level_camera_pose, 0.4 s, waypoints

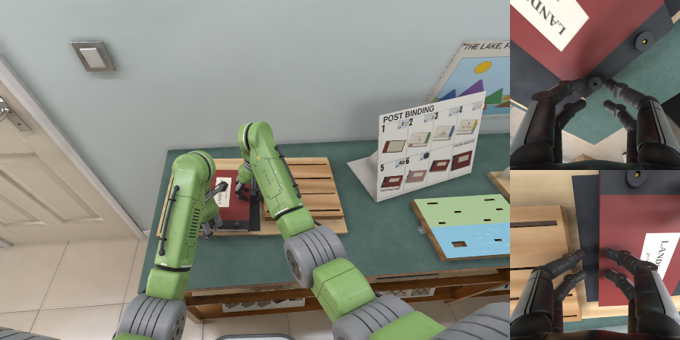R -9 681 455, -4 100 0, -100 -4 0, 28, tips 18 -22 147, 18 22 147, -18 22 147, -18 -22 146. L -149 676 336, -5 100 -5, 70 0 -72, 28, tips 19 22 146, 18 -22 146, -18 -21 147, -18 22 147. Base. Camera 731, 0 77 63, 100 0 0
R498670364496600500400496500028t500500500i500500500m500500500r500500500 L463669334495600495570500428028t500500500i500500500m500500500r500500500 B500500500

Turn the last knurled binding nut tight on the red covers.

R498671363496600500400496500029t500501500i500501501m500501500r500501500 L463670334495600495573500431021t500496500i500504500m500505500r500495500
